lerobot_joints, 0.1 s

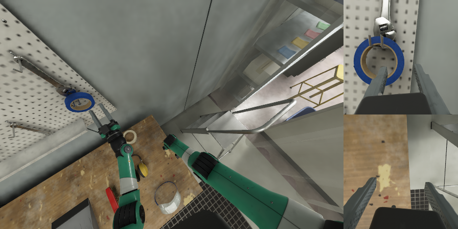R joints -23 32 23 0 -55 23, 332 -55 82, 0 0 -100, 0 -100 0, 80. L joints -6 21 62 -136 -26 146, 602 205 444, 96 19 20, 16 -97 17, 44. Torso joints 631. Camera 251 -24 942, 33 -15 -93, -43 -90 0
{"right_j1.pos": -23.5, "right_j2.pos": 31.8, "right_j3.pos": 23.1, "right_j4.pos": 0.1, "right_j5.pos": -55.0, "right_j6.pos": 23.4, "right_grip.pos": 100, "left_j1.pos": -6.4, "left_j2.pos": 21.4, "left_j3.pos": 61.5, "left_j4.pos": -136.3, "left_j5.pos": -25.8, "left_j6.pos": 145.8, "left_grip.pos": 55, "t1.pos": 631.3}

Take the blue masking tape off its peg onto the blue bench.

{"right_j1.pos": -23.5, "right_j2.pos": 31.9, "right_j3.pos": 23.1, "right_j4.pos": 0.0, "right_j5.pos": -55.0, "right_j6.pos": 23.5, "right_grip.pos": 100, "left_j1.pos": -4.0, "left_j2.pos": 19.0, "left_j3.pos": 65.3, "left_j4.pos": -133.3, "left_j5.pos": -25.2, "left_j6.pos": 142.5, "left_grip.pos": 55, "t1.pos": 631.3}
